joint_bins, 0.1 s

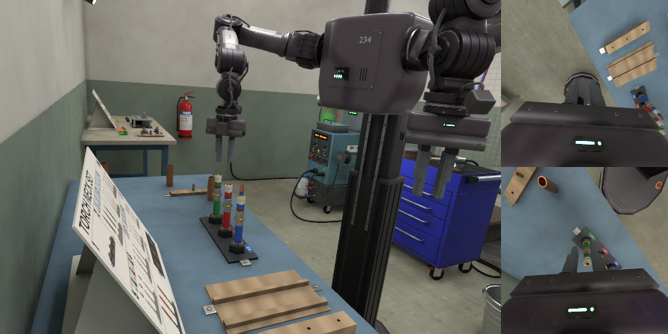R joints 105 46 -123 112 -66 2 117, 431 -202 196, 0 0 -100, -61 79 0, 24. L joints 120 70 -123 101 -84 9 -23, 449 401 286, 0 -1 -100, 63 -78 0, 20. Torso joints 827. Base. Camera 1002 612 434, -62 -74 -25, -78 62 8

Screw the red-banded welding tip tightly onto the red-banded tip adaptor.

123 147 128 131 126 121 94 55 128 128 128 128 128 128 128 46 129 128 128 128
